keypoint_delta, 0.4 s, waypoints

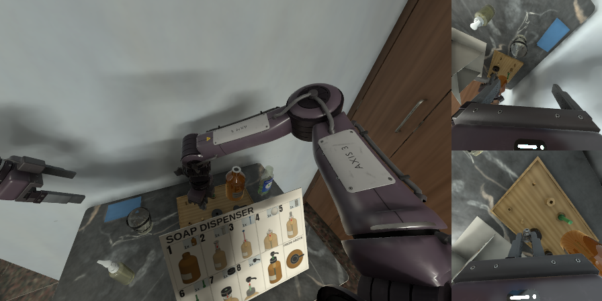R -85 534 339, -1 100 0, 32 0 95, 17. L -421 340 270, 40 82 41, -72 0 69, 110. Base. Camera 652, 0 62 78, 100 0 0

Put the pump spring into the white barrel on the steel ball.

R589396585502501503499501495 L500500500 B500500500
